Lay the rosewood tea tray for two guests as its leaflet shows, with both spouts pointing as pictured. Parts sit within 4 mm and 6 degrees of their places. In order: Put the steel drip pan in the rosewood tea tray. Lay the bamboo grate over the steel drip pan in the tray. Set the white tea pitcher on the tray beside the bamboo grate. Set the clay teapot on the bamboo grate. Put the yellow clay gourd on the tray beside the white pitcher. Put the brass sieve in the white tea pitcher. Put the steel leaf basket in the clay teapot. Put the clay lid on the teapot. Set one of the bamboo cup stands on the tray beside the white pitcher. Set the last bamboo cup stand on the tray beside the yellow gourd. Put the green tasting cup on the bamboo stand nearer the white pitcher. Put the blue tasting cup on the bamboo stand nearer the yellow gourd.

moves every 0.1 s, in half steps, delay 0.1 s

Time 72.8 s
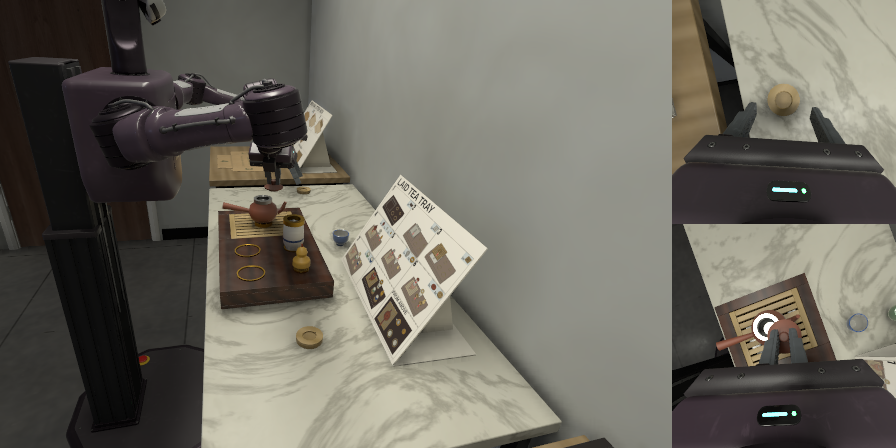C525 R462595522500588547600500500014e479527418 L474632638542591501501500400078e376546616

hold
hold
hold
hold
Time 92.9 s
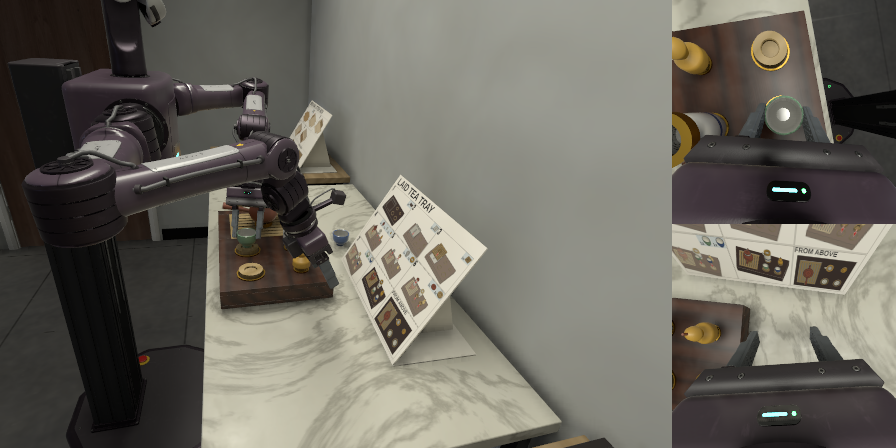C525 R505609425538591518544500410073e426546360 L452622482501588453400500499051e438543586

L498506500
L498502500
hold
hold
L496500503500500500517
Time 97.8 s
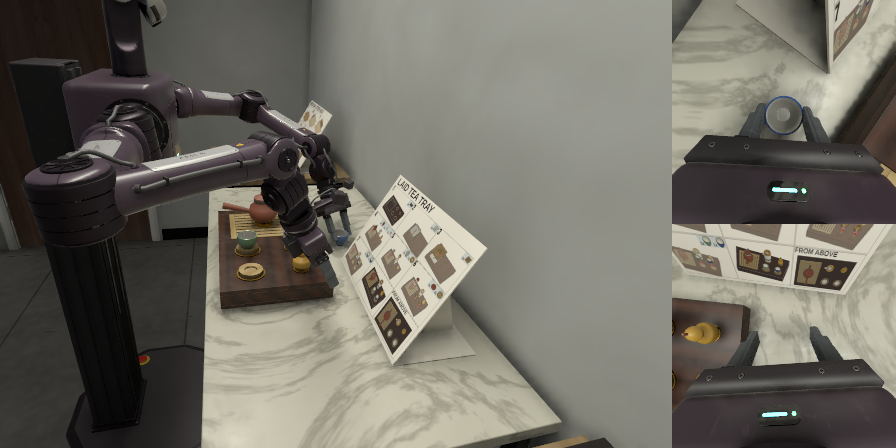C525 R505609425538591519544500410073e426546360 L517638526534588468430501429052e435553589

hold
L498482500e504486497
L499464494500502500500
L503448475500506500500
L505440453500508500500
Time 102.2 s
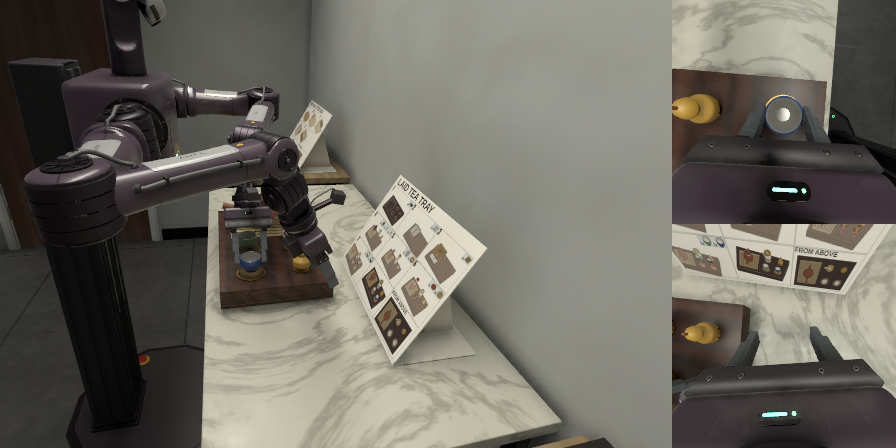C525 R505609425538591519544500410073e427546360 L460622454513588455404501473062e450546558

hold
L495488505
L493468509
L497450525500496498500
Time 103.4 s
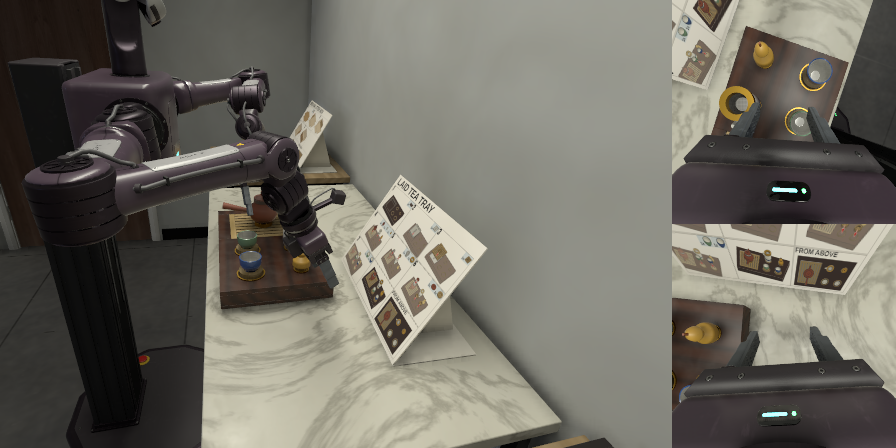C525 R505609425538591519544500410073e426546360 L465600488525589462416501446068e434535589

L516470599502472502500
L516468599502474502500
L518466598502474502500
L516466597502476502500e435480540
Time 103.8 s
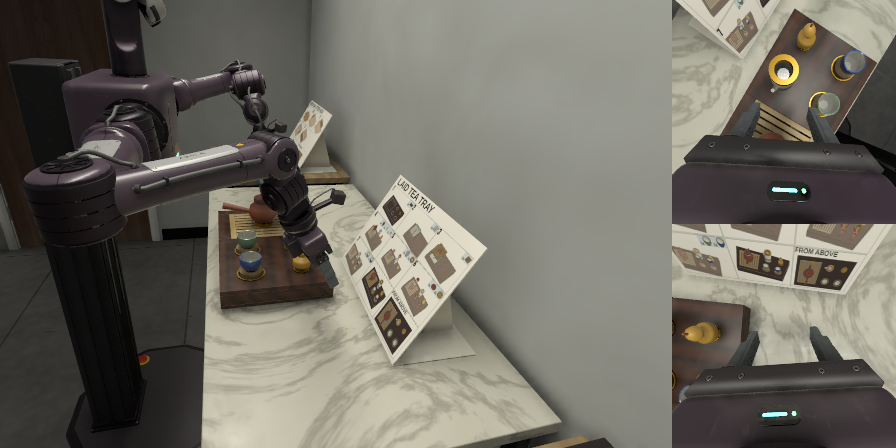C525 R505609425538591519544500410073e426546360 L469593511531590469429500429068e419532602

L513464593502480502500e434472534
L511466579502484500500e445484526
L508472559500488500500e460490516
L505484538500492500500e477492507
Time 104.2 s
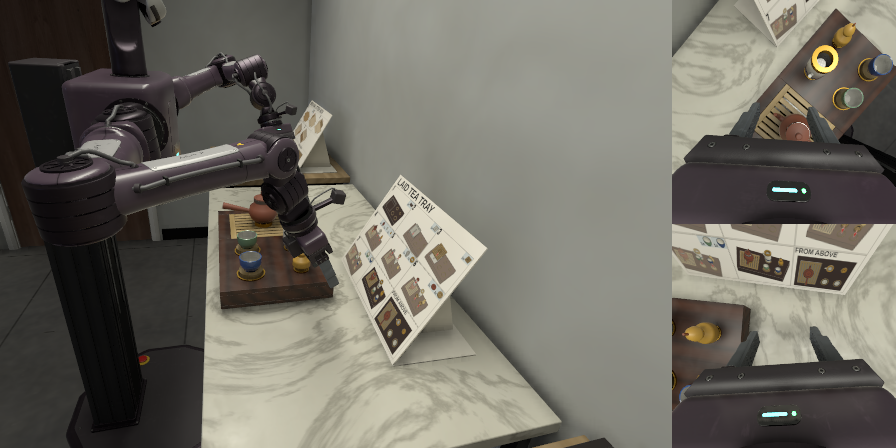C525 R504609425538591519544500410073e426546360 L473585531535590475441500419068e406528608

L502492516e492494501
hold
hold
hold
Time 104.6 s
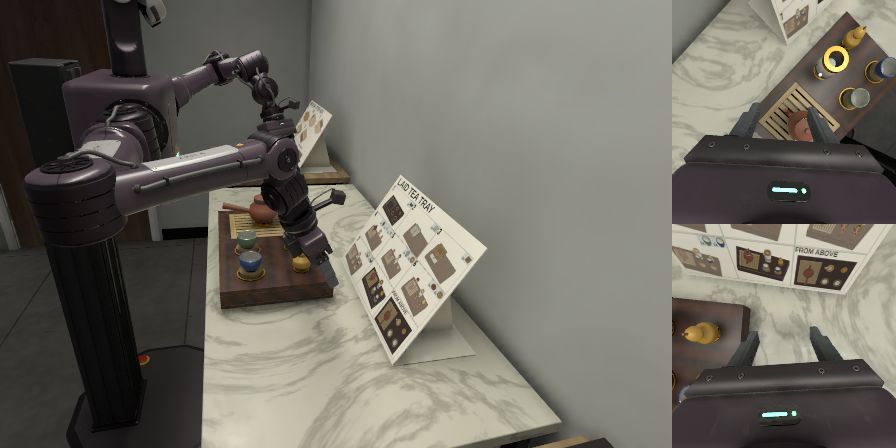C525 R505609425538591519544500410073e426546360 L473584533535590476442500419068e405527608

hold
hold
hold
hold
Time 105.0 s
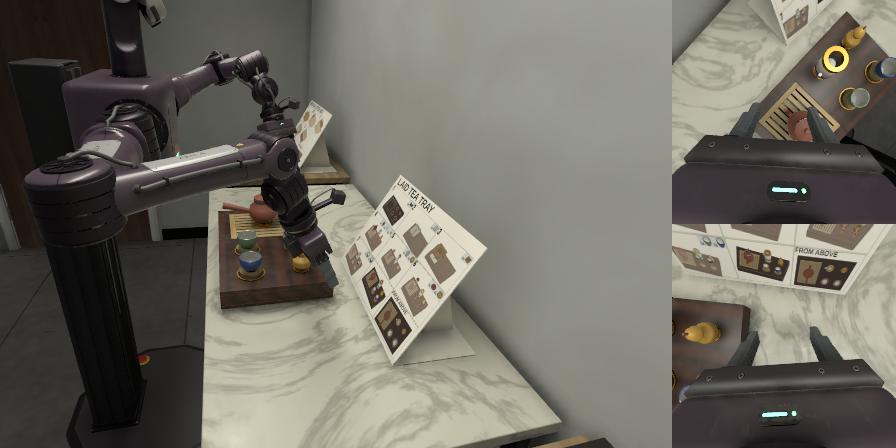C525 R505609425538591519544500410073e426546360 L473584533535590476442501419068e405527608

hold
hold
hold
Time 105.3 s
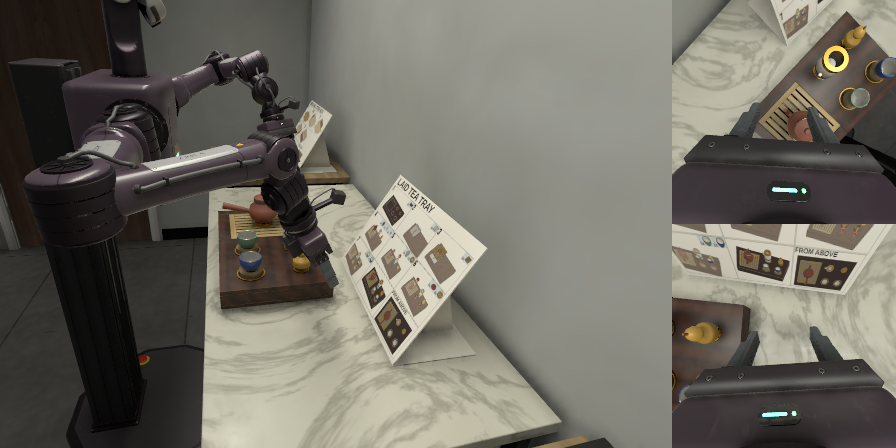C525 R505609425538591519544500410073e426546360 L473584532535590476442501419068e405527608

hold
hold
hold
hold
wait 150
done
